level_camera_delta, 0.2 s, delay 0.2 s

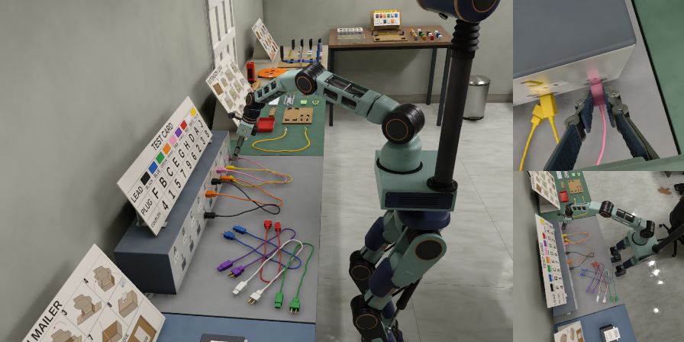R -154 909 1802, -39 92 6, 15 0 99, 20. Base. Camera 968, -3 48 87, 100 7 0

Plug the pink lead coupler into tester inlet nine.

R498500500501500502480 B500500500
